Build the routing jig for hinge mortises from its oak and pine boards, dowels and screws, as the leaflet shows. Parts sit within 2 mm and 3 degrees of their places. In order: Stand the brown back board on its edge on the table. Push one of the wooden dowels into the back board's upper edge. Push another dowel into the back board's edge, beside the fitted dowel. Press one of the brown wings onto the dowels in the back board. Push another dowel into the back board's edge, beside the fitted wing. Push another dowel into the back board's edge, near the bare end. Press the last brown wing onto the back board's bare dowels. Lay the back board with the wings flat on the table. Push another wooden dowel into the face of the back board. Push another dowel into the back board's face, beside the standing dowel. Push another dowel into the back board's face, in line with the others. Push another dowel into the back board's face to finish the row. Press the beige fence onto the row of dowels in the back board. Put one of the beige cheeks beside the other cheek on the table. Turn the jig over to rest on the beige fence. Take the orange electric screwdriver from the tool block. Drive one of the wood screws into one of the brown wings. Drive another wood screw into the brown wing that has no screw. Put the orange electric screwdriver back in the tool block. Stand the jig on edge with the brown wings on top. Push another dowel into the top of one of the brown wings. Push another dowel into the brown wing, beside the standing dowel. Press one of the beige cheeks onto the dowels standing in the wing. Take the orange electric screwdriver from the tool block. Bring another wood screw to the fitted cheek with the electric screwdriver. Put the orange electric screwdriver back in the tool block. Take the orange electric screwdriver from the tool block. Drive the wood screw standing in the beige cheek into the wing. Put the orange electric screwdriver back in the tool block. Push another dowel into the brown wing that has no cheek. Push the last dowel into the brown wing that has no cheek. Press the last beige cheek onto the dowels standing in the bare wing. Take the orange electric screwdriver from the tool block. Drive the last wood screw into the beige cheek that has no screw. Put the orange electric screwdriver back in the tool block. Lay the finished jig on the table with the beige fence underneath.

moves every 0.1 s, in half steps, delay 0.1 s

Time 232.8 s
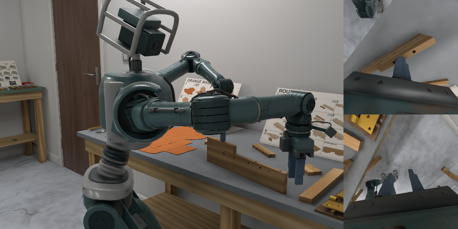C513 R586601498500600500505500400040e523545457 L552608621500600500521500598000e524533687

L541502437
L525510462
L509522487
L502528500
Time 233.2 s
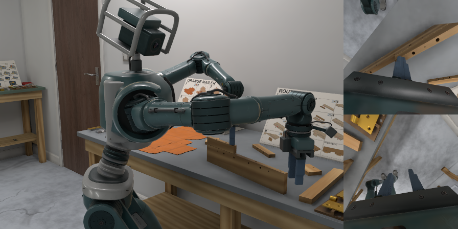C513 R586601498500600500505500400040e523545457 L560609609500600501521500598000e533533676

L500534500
L500536500
hold
hold
L500532500
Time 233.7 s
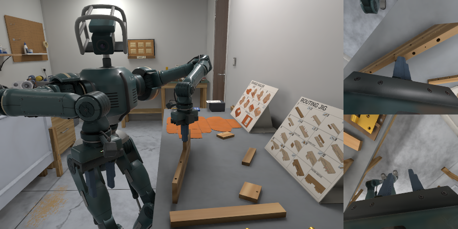C515 R455582371500600500434500424040e382525385 L513590469501600500583499556000e540514535

L500514500
L502494506
L510490544
L518490584e507492590
L521496604
